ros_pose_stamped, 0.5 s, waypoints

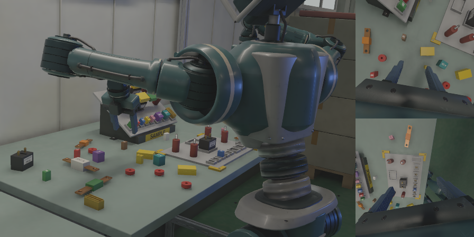R 348 -315 261, 0 0 -100, -85 -53 0, 110. L 473 108 110, 17 -34 -93, -91 -41 -2, 58. Base. Camera -612 906 480, 71 -67 -24, -67 -74 7
right_pose: {position: {x: 0.3477, y: -0.3150, z: 0.2608}, orientation: {x: 0.874, y: -0.487, z: 0.002, w: 0.000}}
right_gripper: {position: 0.1100}
left_pose: {position: {x: 0.4733, y: 0.1078, z: 0.1105}, orientation: {x: 0.821, y: -0.537, z: 0.168, w: 0.096}}
left_gripper: {position: 0.0577}
base: {forward: 0.0000, left: 0.0000, turn_left: 0.000}

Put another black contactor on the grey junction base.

right_pose: {position: {x: 0.3479, y: -0.3148, z: 0.2609}, orientation: {x: 0.873, y: -0.487, z: 0.003, w: 0.000}}
left_pose: {position: {x: 0.5281, y: 0.3015, z: 0.1110}, orientation: {x: 0.840, y: -0.491, z: 0.205, w: 0.110}}
base: {forward: -0.0002, left: -0.0001, turn_left: 0.000}
